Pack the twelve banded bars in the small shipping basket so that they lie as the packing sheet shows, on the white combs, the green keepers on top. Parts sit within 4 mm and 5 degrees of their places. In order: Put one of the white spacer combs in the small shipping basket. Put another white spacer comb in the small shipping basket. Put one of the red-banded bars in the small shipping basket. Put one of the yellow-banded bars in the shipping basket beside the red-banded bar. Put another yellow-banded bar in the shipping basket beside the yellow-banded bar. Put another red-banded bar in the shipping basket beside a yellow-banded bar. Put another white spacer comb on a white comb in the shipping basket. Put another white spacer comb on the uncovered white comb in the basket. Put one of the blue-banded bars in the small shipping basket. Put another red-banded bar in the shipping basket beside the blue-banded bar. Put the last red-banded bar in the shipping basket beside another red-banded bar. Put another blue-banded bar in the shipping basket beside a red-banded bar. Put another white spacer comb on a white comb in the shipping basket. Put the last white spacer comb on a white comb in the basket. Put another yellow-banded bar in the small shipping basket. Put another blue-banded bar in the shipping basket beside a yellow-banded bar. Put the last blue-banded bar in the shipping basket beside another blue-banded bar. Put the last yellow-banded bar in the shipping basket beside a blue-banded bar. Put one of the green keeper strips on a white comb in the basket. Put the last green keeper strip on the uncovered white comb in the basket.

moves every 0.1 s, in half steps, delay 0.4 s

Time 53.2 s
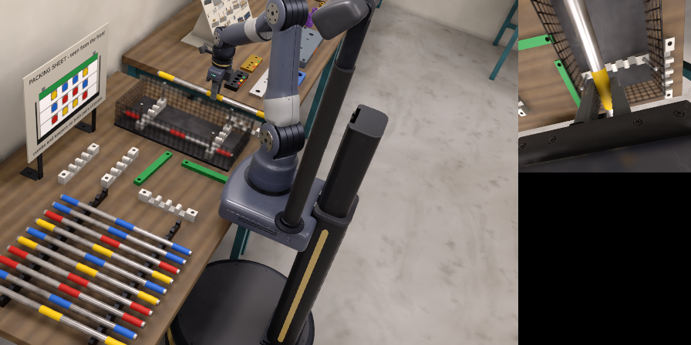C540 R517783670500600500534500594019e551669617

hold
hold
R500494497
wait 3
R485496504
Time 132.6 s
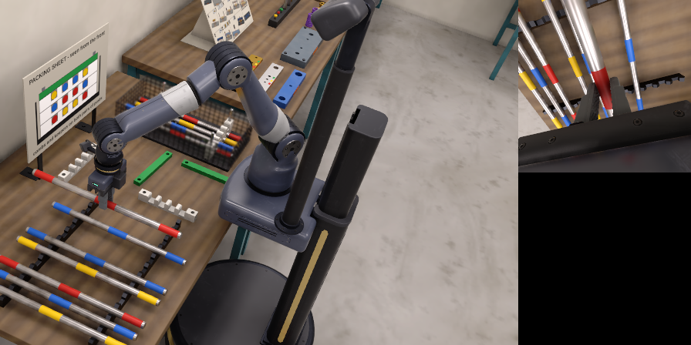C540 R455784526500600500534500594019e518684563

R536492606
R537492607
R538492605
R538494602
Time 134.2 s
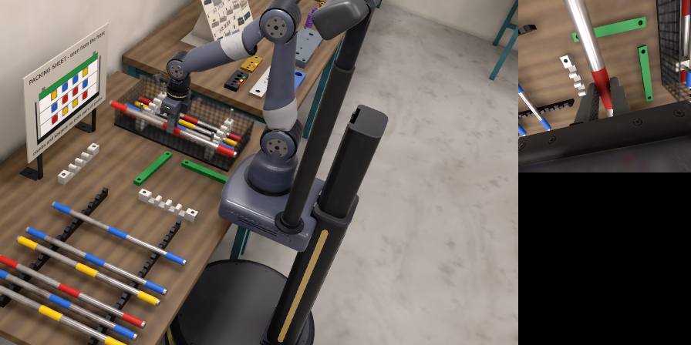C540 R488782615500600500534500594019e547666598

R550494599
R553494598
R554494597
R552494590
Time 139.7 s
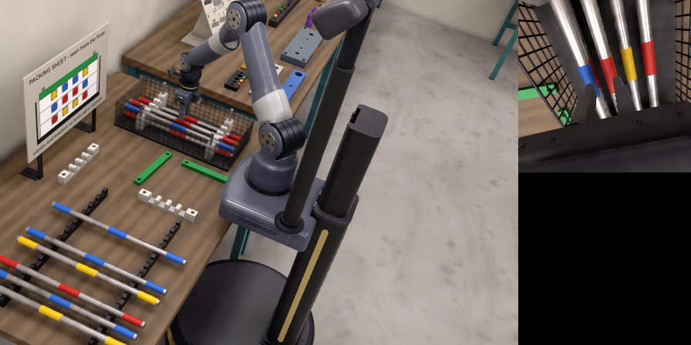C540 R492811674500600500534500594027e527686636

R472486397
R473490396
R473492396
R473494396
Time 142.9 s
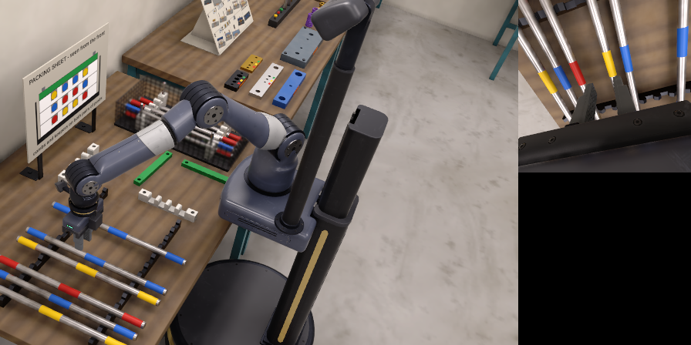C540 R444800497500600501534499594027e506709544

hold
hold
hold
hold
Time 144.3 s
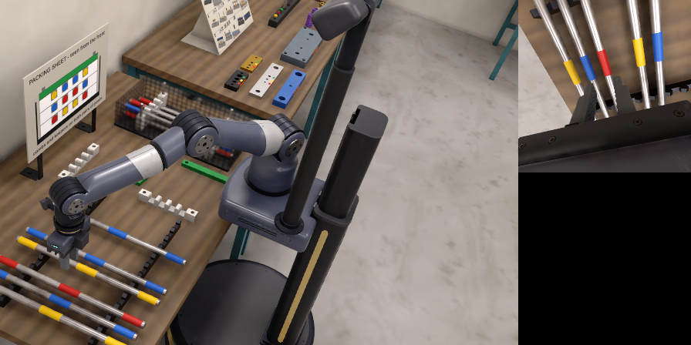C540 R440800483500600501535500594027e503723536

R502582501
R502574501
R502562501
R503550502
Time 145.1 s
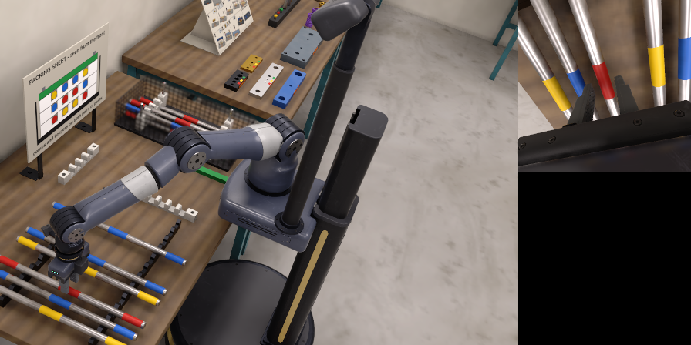C540 R440825483500600501534499594031e500735534

hold
hold
R502498501498500499469
hold
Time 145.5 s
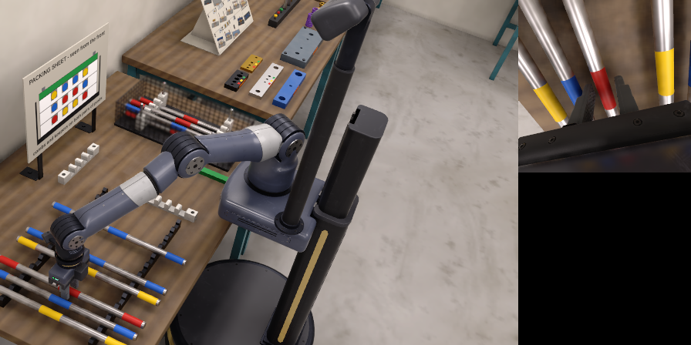C540 R440830483500600501534499594031e500739533

hold
hold
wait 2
R503488502
R503472502
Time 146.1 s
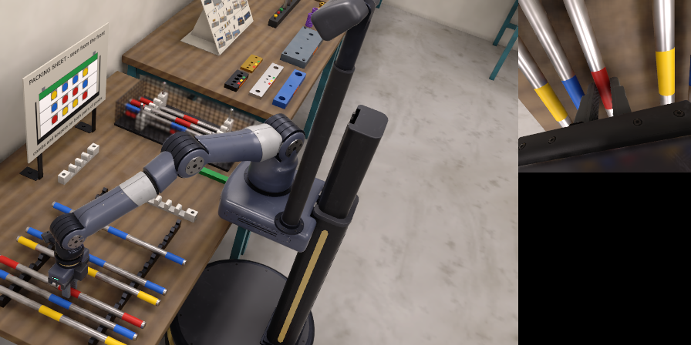C540 R440830482501600500534500594019e500739534

R502442501499500502500
R500414500
R500412500
R502434501
R502462501
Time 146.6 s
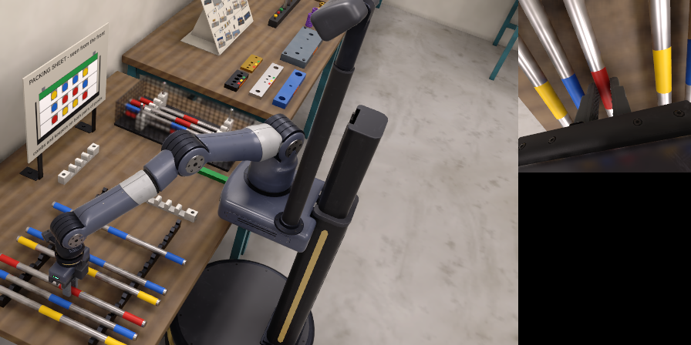C540 R441827483501600500534499594019e500738534

R502482501
hold
hold
R503472502
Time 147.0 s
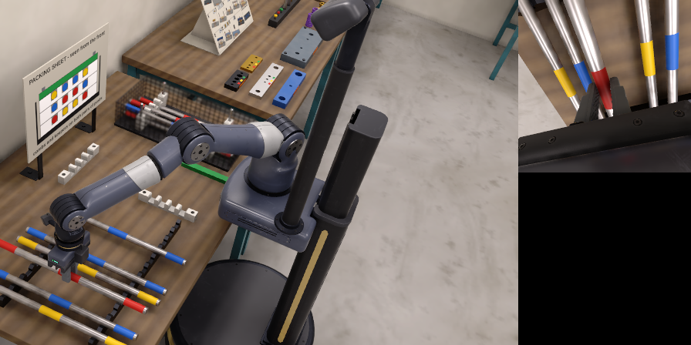C540 R440813483500600500534500594019e501729535

R505450506
R509422521
R514408542
R521408564
R527424580
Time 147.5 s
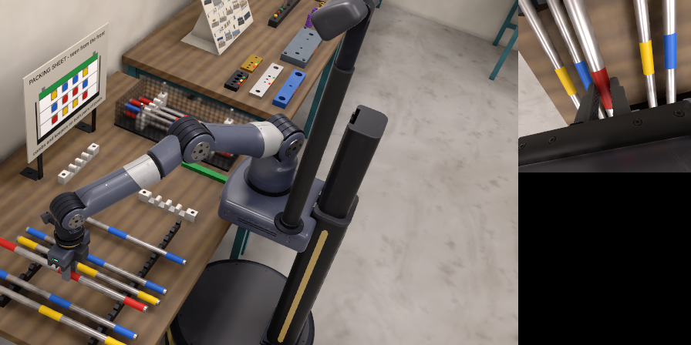C540 R440811483500600500534500594019e502727536

R533440592
R534452597
R536462601
R537470604
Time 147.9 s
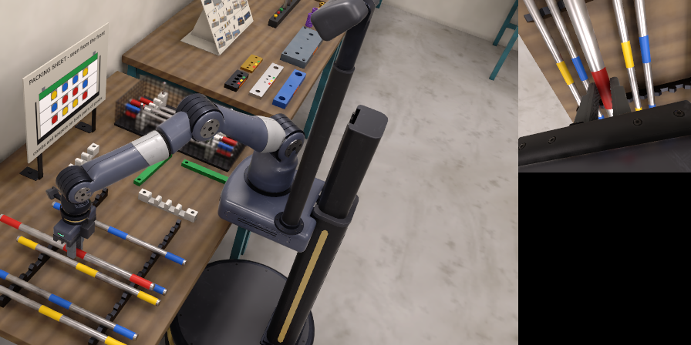C540 R443795491500600499534501594019e506710542

R536476606
R536480606
R537484607
R538488605
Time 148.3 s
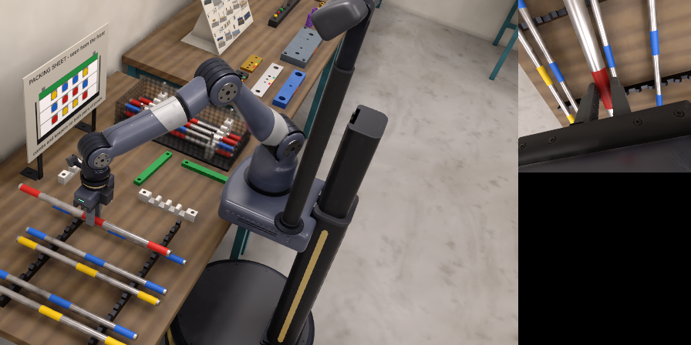C540 R450785511500600499534501594019e514692555

R537490604
R536492606
R537492607
R539492608
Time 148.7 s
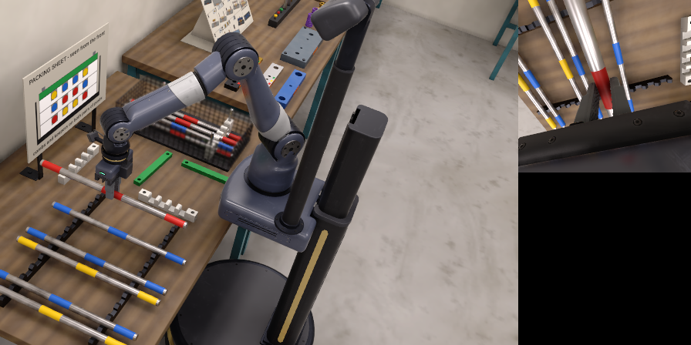C540 R458783534500600499534501594019e522680568

R538492605
R538494605
R538494605502500501500
R540492606
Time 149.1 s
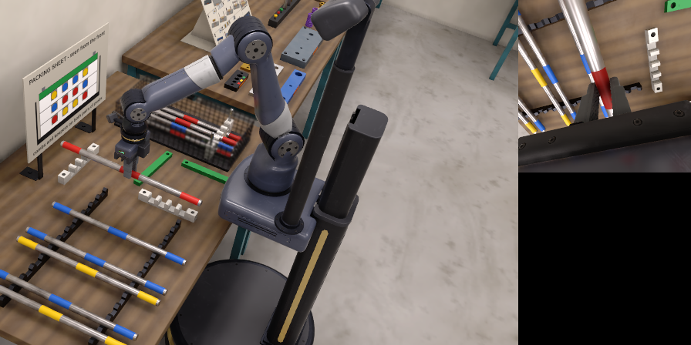C540 R465782557500600499534501594019e529673579

R541492605
R541494605
R543494606
R541492605
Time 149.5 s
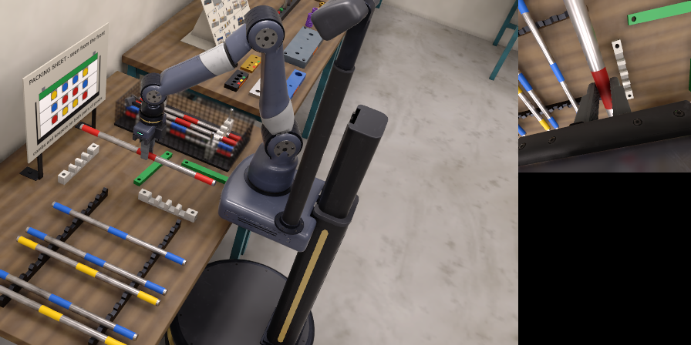C540 R473782580500600499534501594019e537669588

R544494604
R544494604
R547494604
R547494604
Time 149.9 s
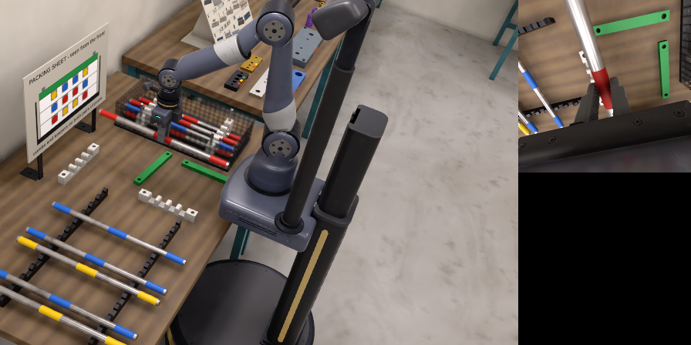C540 R482782602500600499534501594019e544667595

R547494604
R548494602
R549494601
R551494602
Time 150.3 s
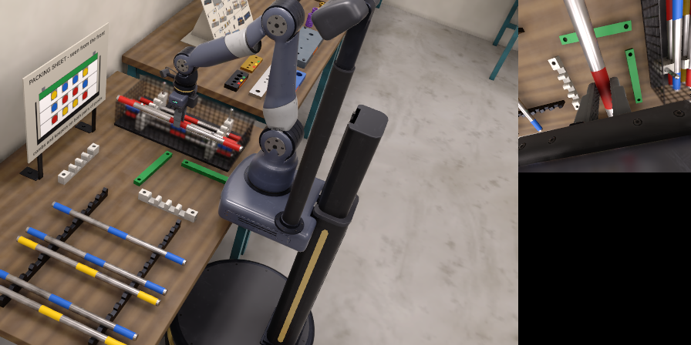C540 R492782624500600499534501594019e548666600

R552494600
R555494600
R553494591
R547494582
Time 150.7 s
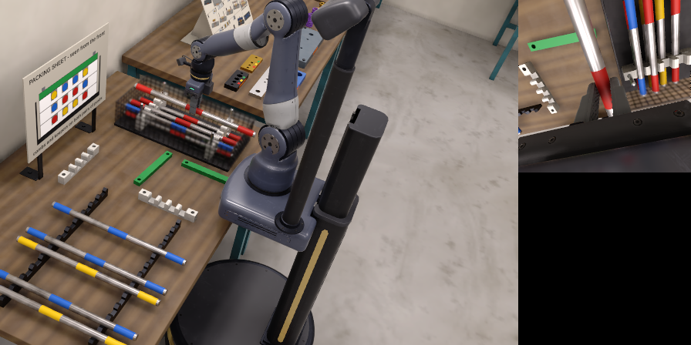C540 R502782646500600499534501594019e550667607

R535494559
R521494537
R510492517
hold
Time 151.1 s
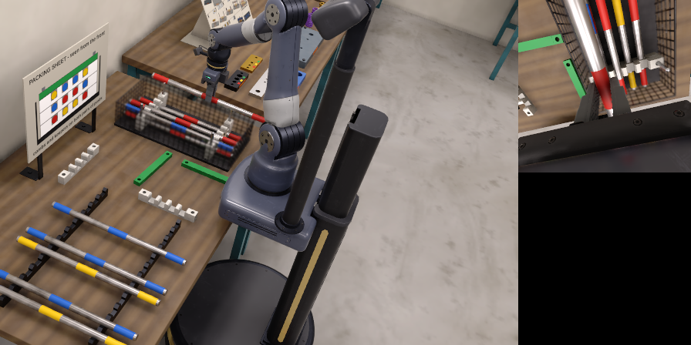C540 R514782666500600499534501594019e551668615

hold
hold
R500494500
hold
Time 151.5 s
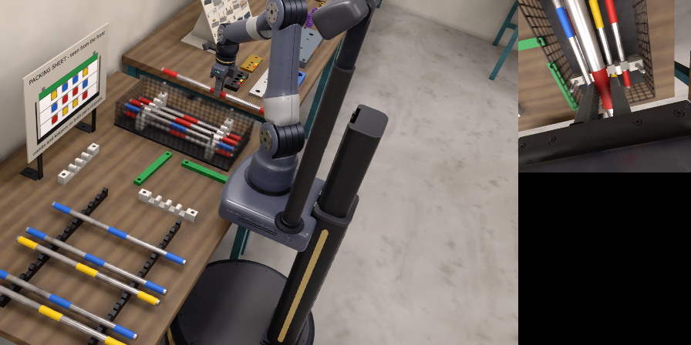C540 R519782675500600499534501594019e552670620

R500494497
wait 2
R501494498
hold
R497494500
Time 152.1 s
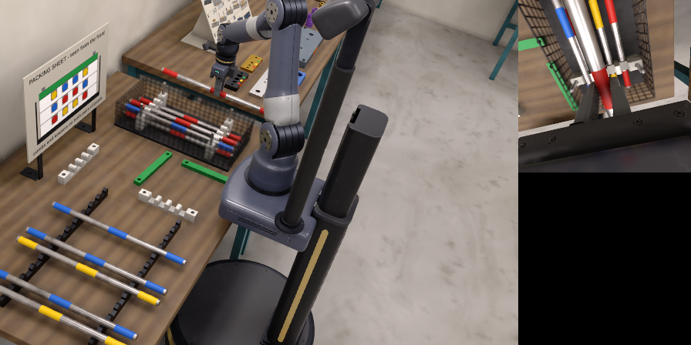C540 R519782675500600499534500594019e552670620

R483498507
R464504516
R438516530502500501500
R418530537
R418550537
R432566530
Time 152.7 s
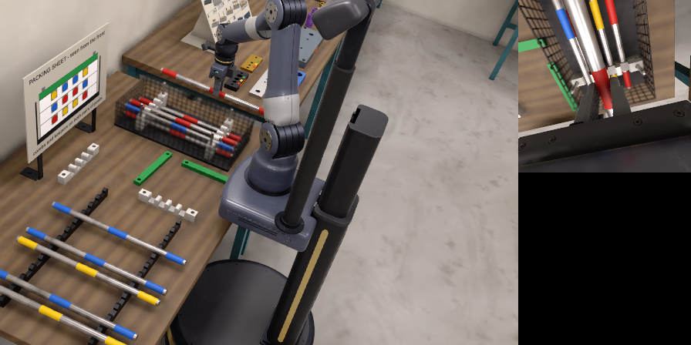C540 R517783676500600499534500594019e550670621

R460572518
R484568508
R497566500
R501562498
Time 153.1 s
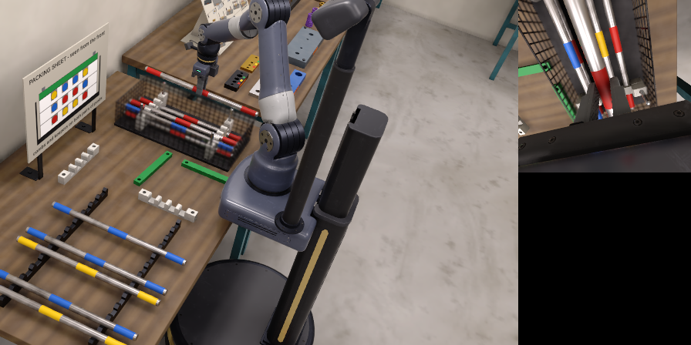C540 R501791683500600500534500594019e539678631

R502560497
R504554498
R504542498
R504526498
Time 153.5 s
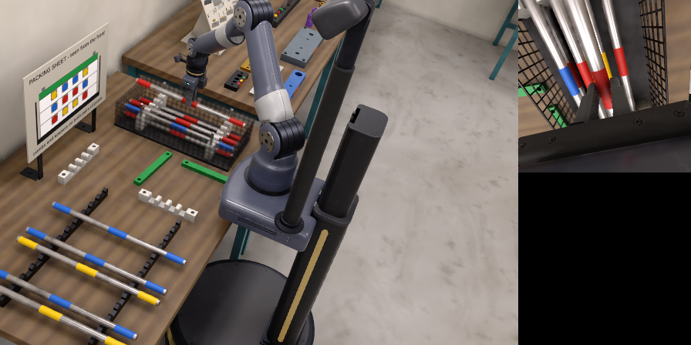C540 R495807686500600500534500594019e531687641

R501510498
hold
hold
R501502498500500500515
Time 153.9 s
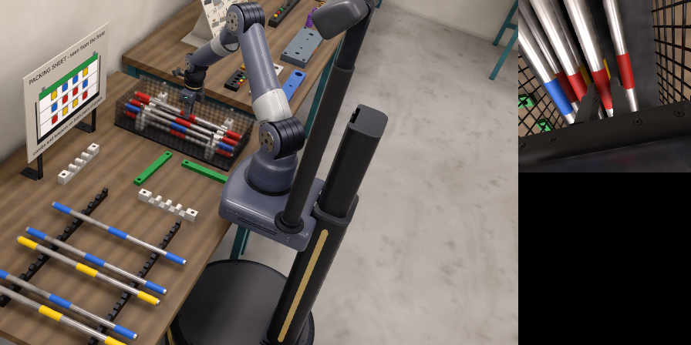C540 R496821686500600500534500594019e527695646

R501502498500500500508
hold
hold
hold
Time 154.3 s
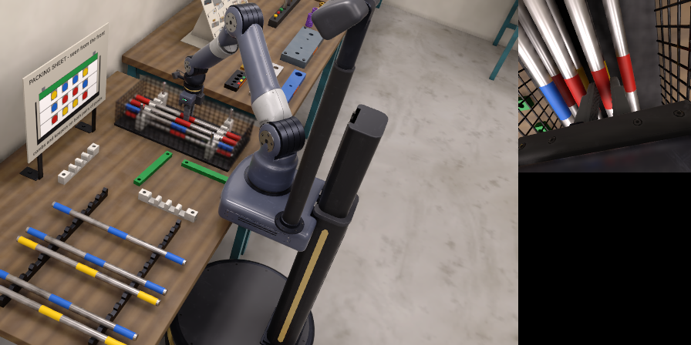C540 R496823686500600500534500594019e526696647

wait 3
R503498500
hold
R501498498
hold
R501498498
R501494498
R501478498
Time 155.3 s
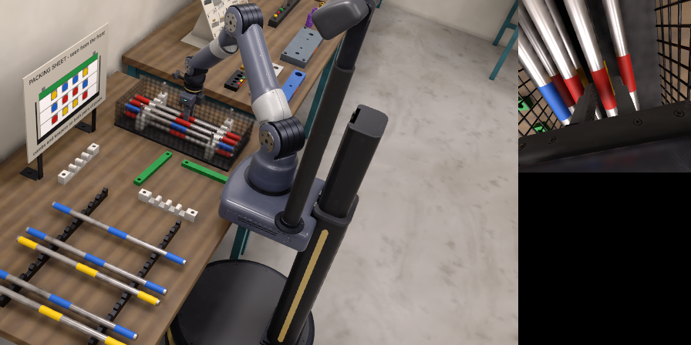C540 R496823686500600500534500594027e526696647

R501460496
R498438479
R491424457
R485430431
R478448409
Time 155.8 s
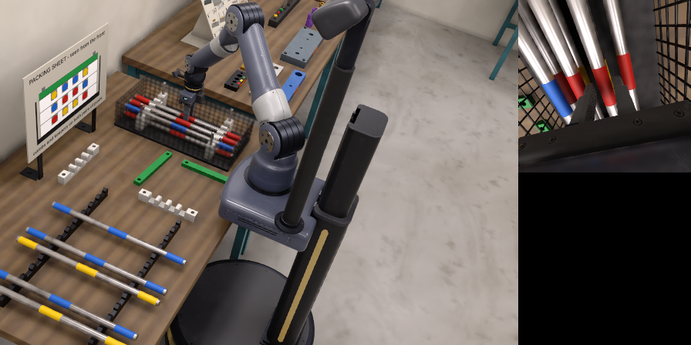C540 R496820686500600500534500594027e526695646

R476466398
R474476394
R475482392
R475486392
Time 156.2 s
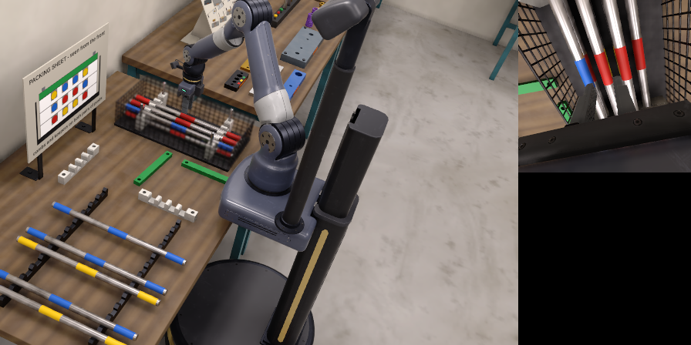C540 R493806674500600500534500594027e530684636

R475490392
R475494392
R475496390
R477498391
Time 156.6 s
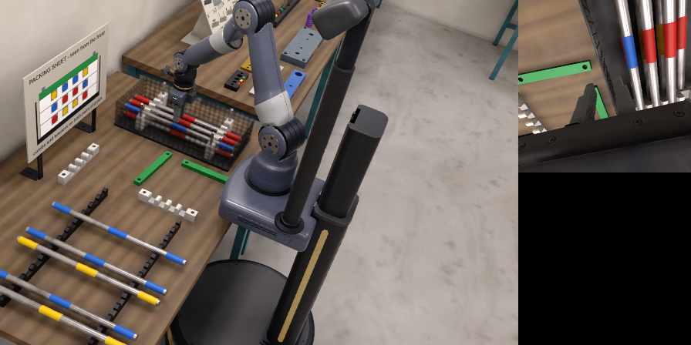C540 R488801651500600501534499594027e530677621

R475498390
R474498391
R474500391
R475500392
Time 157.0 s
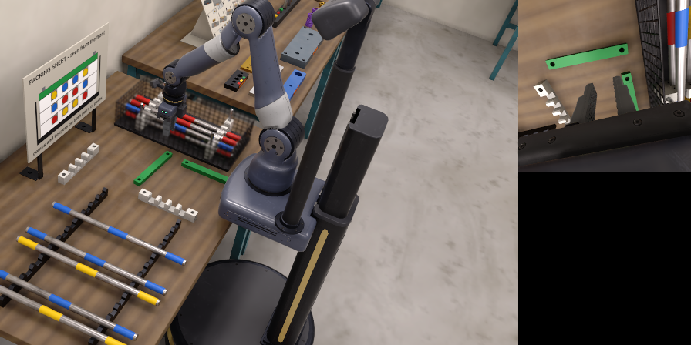C540 R482800628500600501534499594027e529674610

R474500391
R474500391
R475500392
R474500391
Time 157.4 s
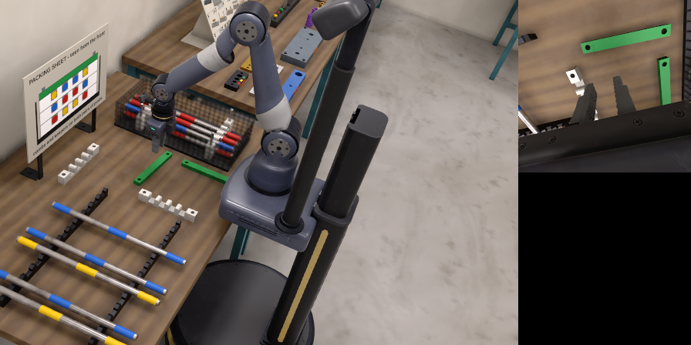C540 R477799605500600501534499594027e527673599

R474500391
R474500391
R475500392
R475500392
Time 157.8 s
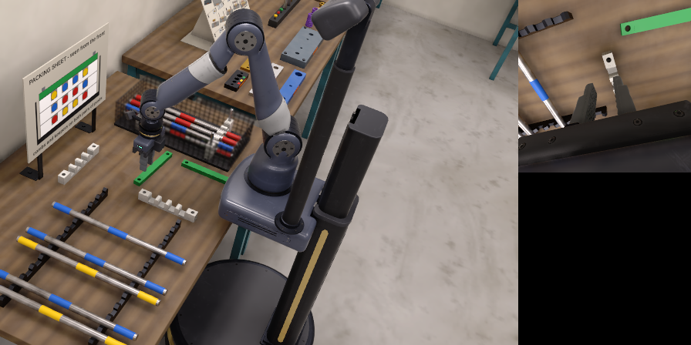C540 R471799581500600501534499594027e524675588

R478500399
R479500412
R484500435
R490498461
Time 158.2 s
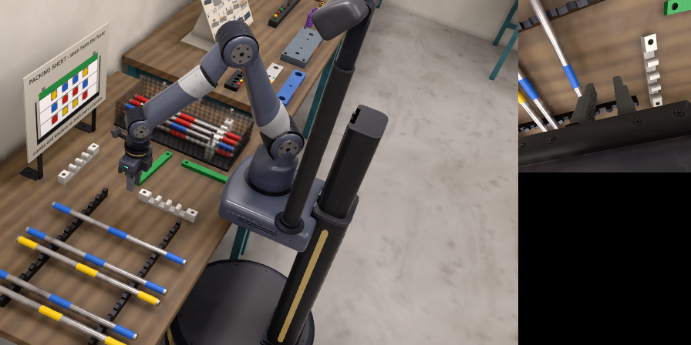C540 R466800557500600501534499594027e520678577

R497498483
hold
R502498501498500499500
hold
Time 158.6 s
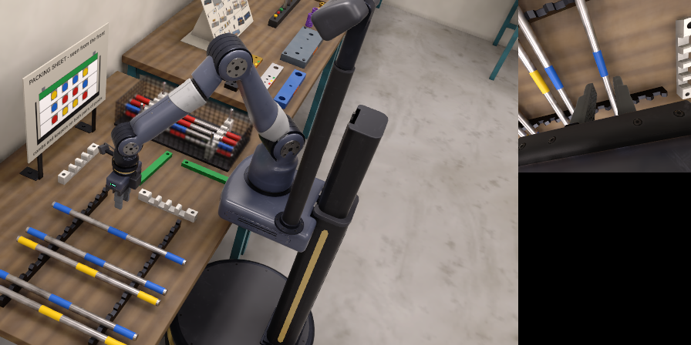C540 R462800540500600501534499594027e517683567

hold
R502500501
hold
hold
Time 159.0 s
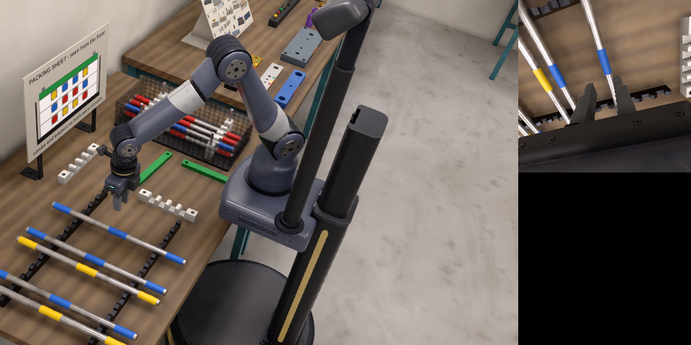C540 R461800539500600500534499594027e517684566

R502500504
hold
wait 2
R502514501500500500513
R502534501
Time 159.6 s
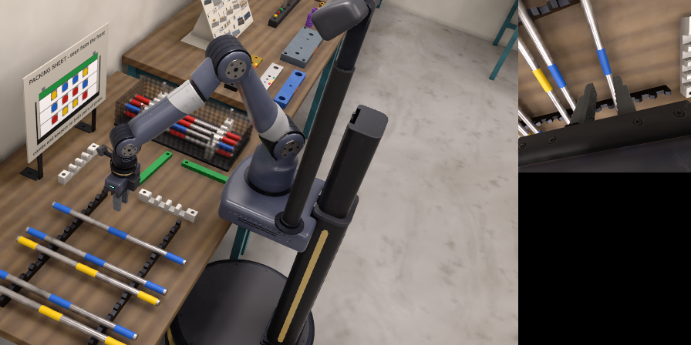C540 R461800539500600500534500594027e517684566

R502560501
R501580498499500502500
R501584498
R502574501
R500560503
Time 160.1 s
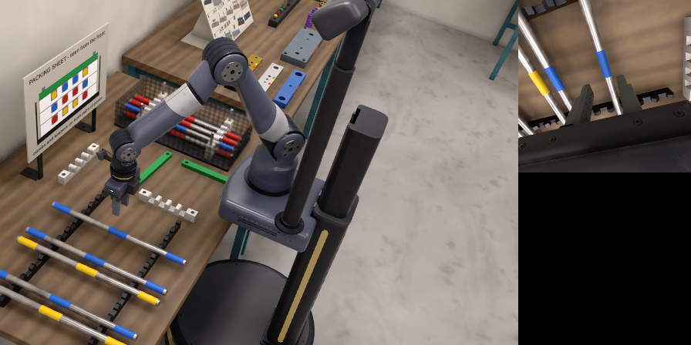C540 R461805539500600500534500594040e515686566

R502550501
R502538501
R502526501
R502512501
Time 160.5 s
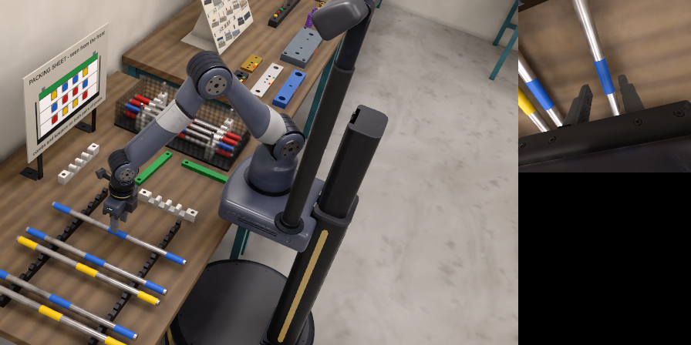C540 R461822539500600500534500594040e507695561

R502502501
hold
hold
R502498501500500500460
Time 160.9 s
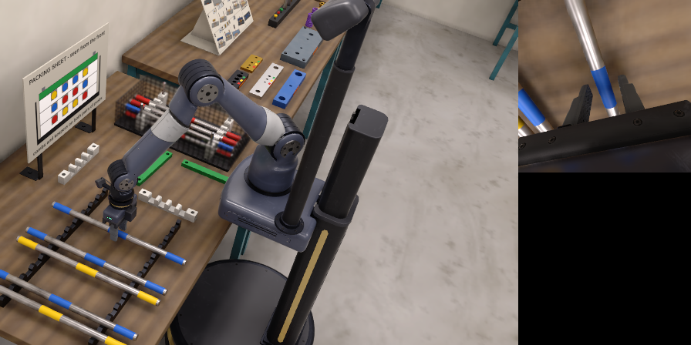C540 R461830539500600500534500594040e502700559

hold
hold
hold
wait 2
R502488501
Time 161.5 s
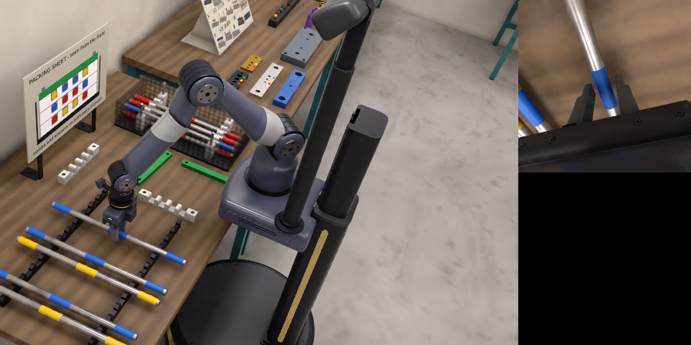C540 R461830539500600500534500594027e502701559

R502472501
R500444500
R500418500
R502412501
R502434501
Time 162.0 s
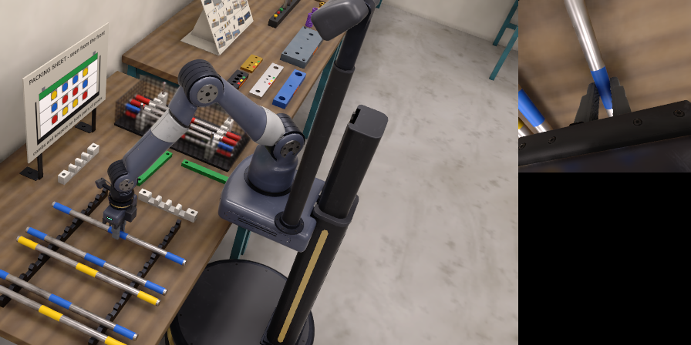C540 R461830539500600500534500594019e502701559

R502464501
R502484501
hold
hold
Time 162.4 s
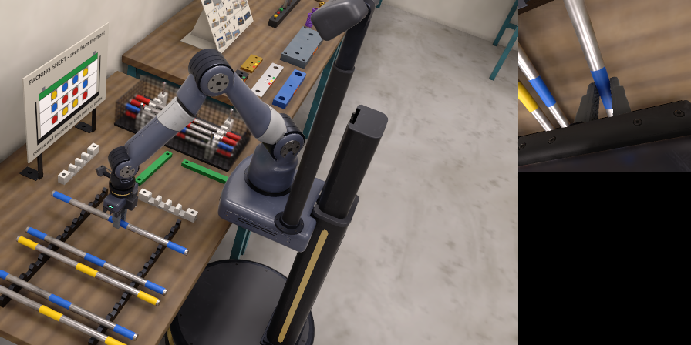C540 R461818539500600500534500594019e509692563

R502474501
R502452504
R506424516
R510408531
R515408552
